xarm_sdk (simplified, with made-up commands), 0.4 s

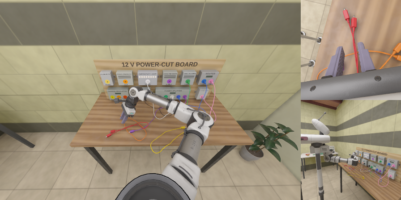R 664 211 906, -26 45 -86, 86 52 1, 27. Base. Camera 255 5 1438, 76 4 -65, 6 -100 0
arm.set_servo_cartesian([664.5, 211.4, 906.3, 179.5, -31.1, 121.4])
arm.set_gripper_position(211)
base.move(0.0, 0.0, 0.0)

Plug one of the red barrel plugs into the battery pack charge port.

arm.set_servo_cartesian([628.0, 278.4, 882.3, 179.3, -30.0, 130.2])
base.move(0.1, 0.0, 0.0)
